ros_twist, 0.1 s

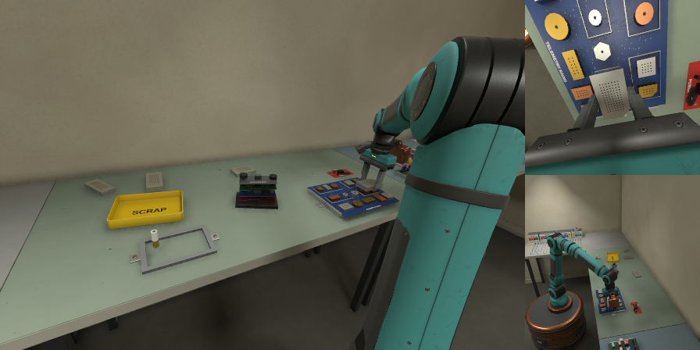R 404 -589 58, 0 0 -100, 98 -21 0, 50. Base. Camera 80 245 436, 67 -60 -44, -64 -77 8

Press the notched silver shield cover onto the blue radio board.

twist: {linear: {x: -0.001, y: -0.001, z: -0.042}, angular: {x: 0.00, y: 0.00, z: 0.00}}
gripper: {position: 0.040}
cmd_vel: {linear: {x: 0.000, y: 0.000}, angular: {z: 0.00}}
